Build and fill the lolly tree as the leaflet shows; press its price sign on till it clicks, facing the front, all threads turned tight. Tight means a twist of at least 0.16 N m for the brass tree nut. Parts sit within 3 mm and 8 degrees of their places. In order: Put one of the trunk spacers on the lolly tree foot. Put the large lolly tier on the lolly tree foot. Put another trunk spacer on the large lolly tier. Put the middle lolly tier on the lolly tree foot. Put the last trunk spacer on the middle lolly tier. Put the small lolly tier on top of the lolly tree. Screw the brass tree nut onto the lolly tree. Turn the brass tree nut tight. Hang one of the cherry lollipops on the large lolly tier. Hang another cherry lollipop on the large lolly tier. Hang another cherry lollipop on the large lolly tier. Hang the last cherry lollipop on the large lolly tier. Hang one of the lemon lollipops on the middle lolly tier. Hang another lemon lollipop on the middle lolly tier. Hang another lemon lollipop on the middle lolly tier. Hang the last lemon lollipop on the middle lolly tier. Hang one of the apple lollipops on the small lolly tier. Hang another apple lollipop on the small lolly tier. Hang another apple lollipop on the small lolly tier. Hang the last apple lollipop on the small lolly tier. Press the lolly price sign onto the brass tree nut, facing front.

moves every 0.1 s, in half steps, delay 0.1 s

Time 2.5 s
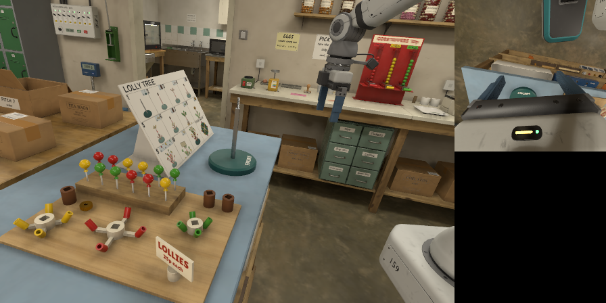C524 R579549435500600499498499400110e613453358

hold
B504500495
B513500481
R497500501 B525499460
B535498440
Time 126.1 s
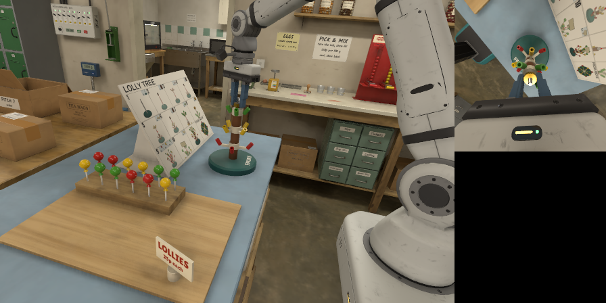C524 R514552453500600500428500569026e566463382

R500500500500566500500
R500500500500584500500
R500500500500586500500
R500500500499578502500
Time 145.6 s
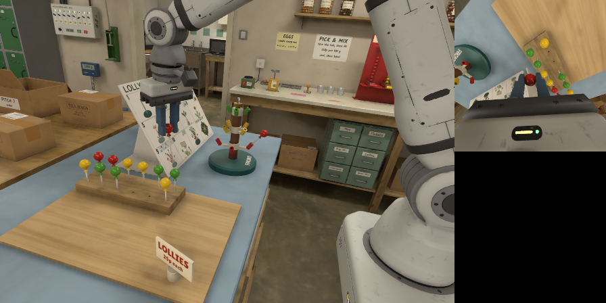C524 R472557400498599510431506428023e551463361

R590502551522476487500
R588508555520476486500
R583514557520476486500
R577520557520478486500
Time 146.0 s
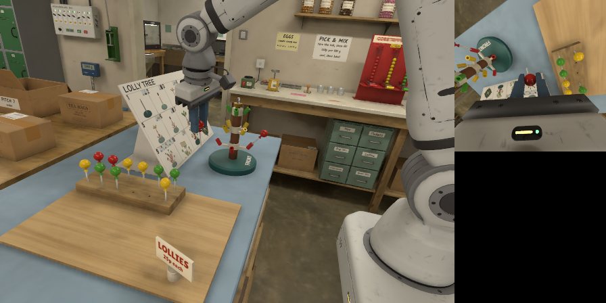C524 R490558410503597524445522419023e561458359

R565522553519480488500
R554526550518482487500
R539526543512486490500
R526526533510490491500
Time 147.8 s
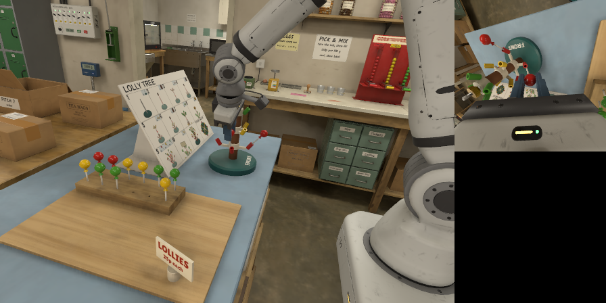C524 R510569428509590544467544417023e564457363

R506518513
R503520514
R503520514
R503518514
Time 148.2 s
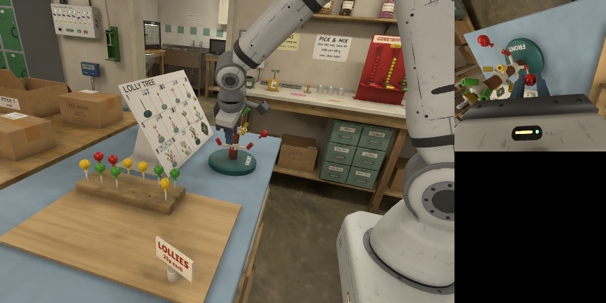C524 R511572430510589544467544417023e563458365

R503514510
hold
R499502502
hold
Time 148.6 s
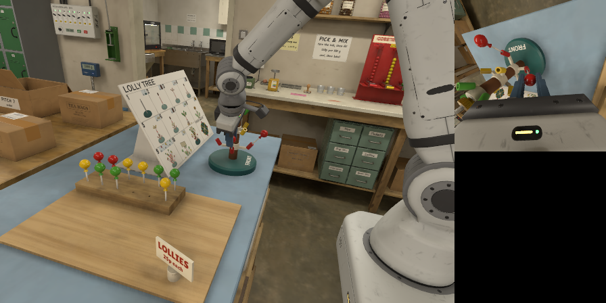C524 R511574432510589544467544417023e561460367

hold
hold
R500500500500500500514
hold
hold
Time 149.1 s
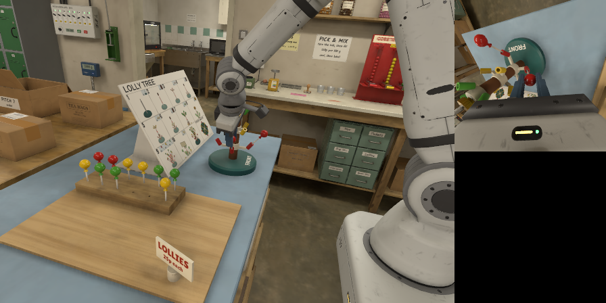C524 R511575432510589544467544417028e561460367

hold
hold
hold
R500492496
R497480490
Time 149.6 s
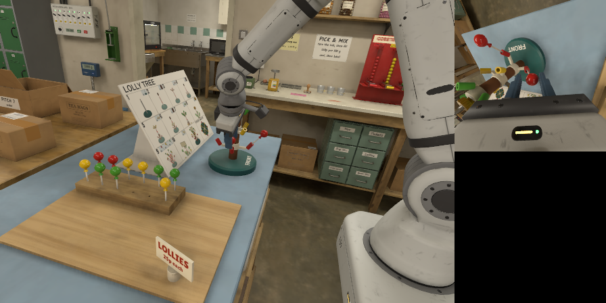C524 R511574432510589544467544417037e561459366

R490464481
R479452471
R459450463498494499500
R438456459496486499500
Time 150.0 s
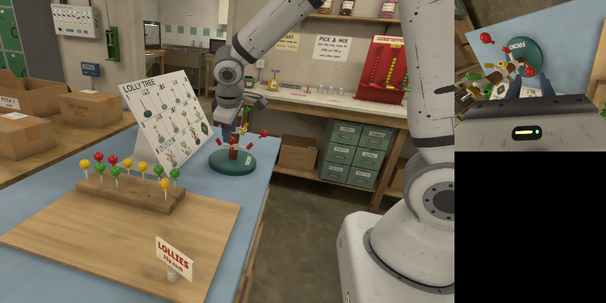C524 R507566426509590544468544416037e564457362

R421474461494480498500
R409488463494476500500
R404502466494474500500
R403508469494472500500
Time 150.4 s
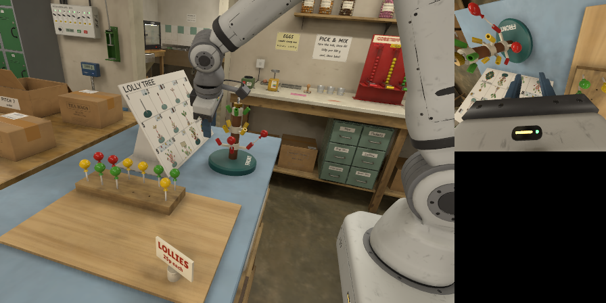C524 R489562419503591541482541411037e558459361

R403516474494470500500
R400518475496470500500
R402522476496472500500
R403524474495472502500
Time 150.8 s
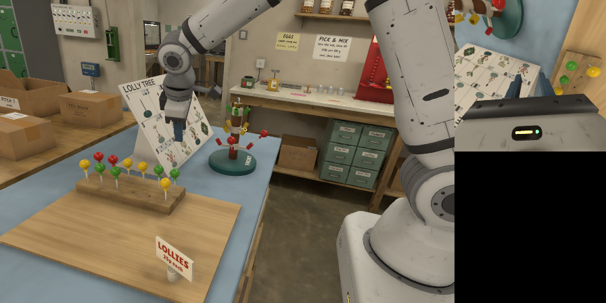C524 R470566414496593538500538407037e546465362

R404526476495472502500
R403524478495470502500
R405524479496472500500
R410524478497474503500
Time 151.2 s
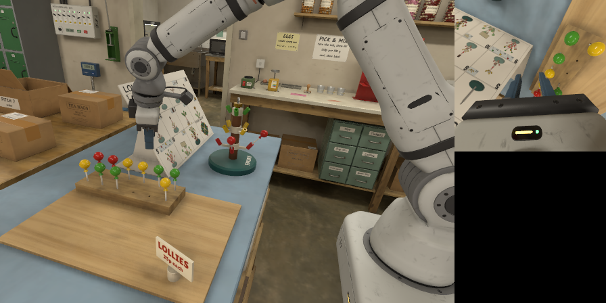C524 R450571409489594533518534408037e535474363

R418524479499478504500
R429520484499482502500
R442516489499490502500
R456514492499496502500
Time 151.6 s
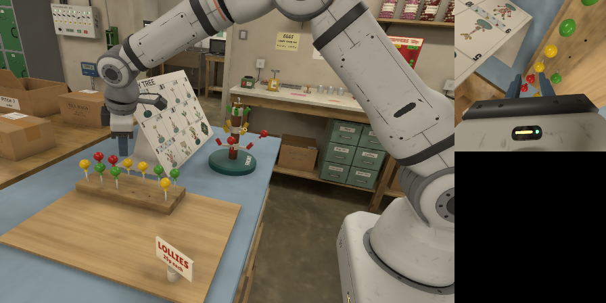C524 R436575406484594530529533410037e526482363

R472510494
R484508496
hold
R497500501
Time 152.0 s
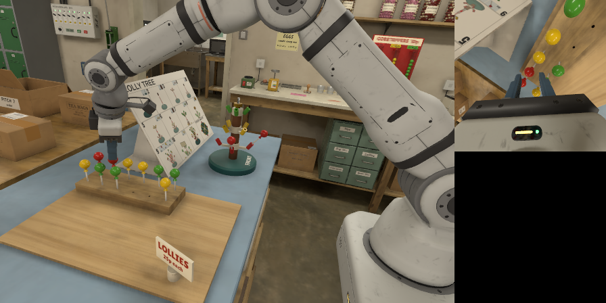C524 R431577405484594530529533410037e523485363

hold
hold
hold
R499510504
R495522509
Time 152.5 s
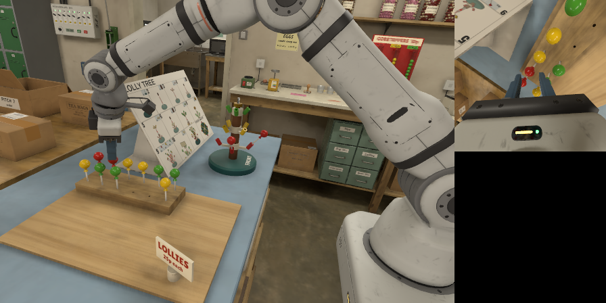C524 R431577405483594530529534411037e522486363

R492534514
R492538516500498500500
R495534513
R496524509
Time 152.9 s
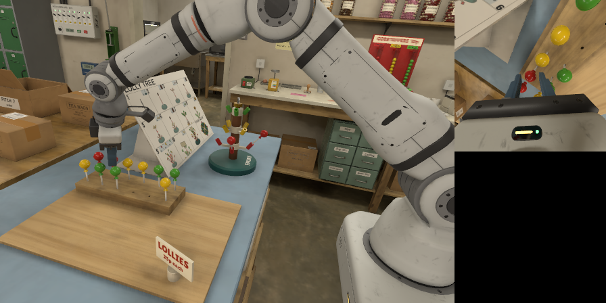C524 R430584408483594530530533411037e519490365

R497512503
hold
hold
R500498500500500500463
hold
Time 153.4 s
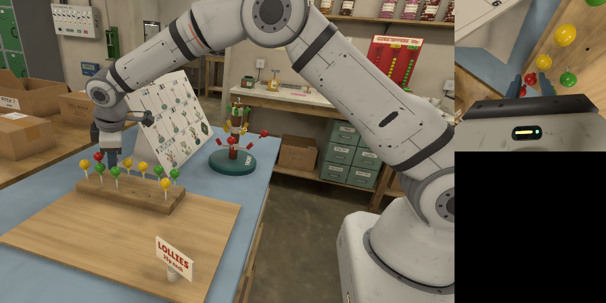C524 R429586409483594530530534411037e519491366

hold
hold
hold
hold
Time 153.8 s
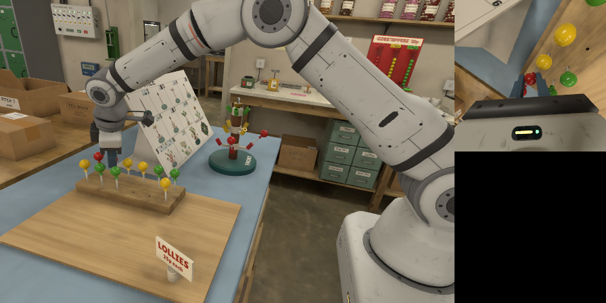C524 R429586409483594530530533411023e519491366

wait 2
R502490501
R502478501
R499458502
R501442503
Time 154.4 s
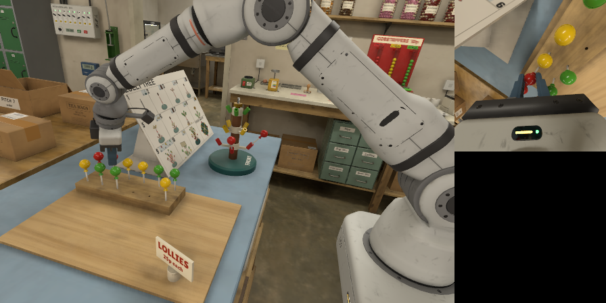C524 R429582409483594530530534411023e520490366

R508426507501502498500
R519416512500504496500
R537414521498506489500
R555420530498510482500
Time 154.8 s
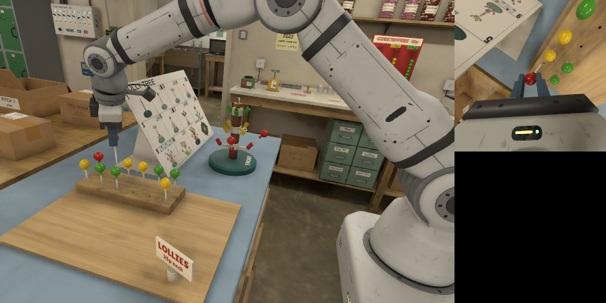C524 R433566411487595530529532410023e525484365

R572436540498512478500
R584450549497512475500
R589468558497512475500
R589482564499514474500
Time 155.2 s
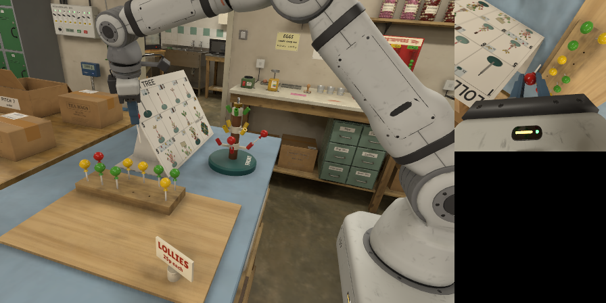C524 R448556420504596528527526407023e530480369

R589498568499514474500
R586504571501514475500
R585512575504514474500
R580518577506514474500
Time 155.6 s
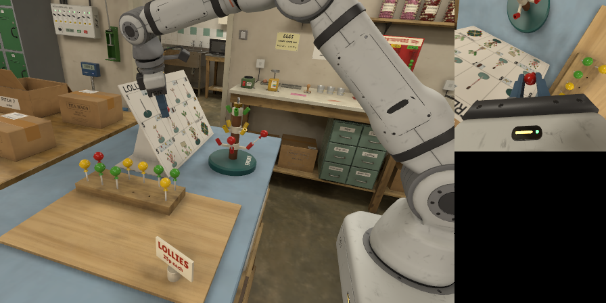C524 R466556434523594527522522405023e532481376

R573522579506512472500
R568522580506512472500
R560522574506510474500
R549520568505508481500
